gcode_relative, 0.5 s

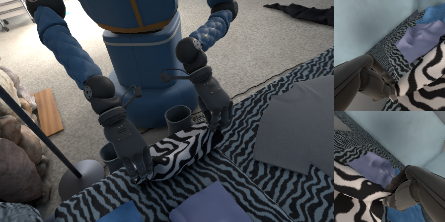R 702 212 383, 20 14 -97, 69 68 24, 1, tips 16 37 125, 24 55 126, 6 53 127, -13 48 121. L 538 371 380, 10 10 -99, -70 -70 -15, 0, tips 15 -37 124, 24 -52 125, 6 -52 126, -13 -48 121. Camera 923 374 826, -67 -24 -70, -22 97 -12

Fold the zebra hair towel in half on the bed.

T1 G91 G1 X-28.0 Y-25.3 Z-19.1 A-4.8 B-2.6 C-2.6 S0.0
T2 G91 G1 X-19.1 Y-17.2 Z-20.1 A-0.6 B0.8 C-1.8 S0.0
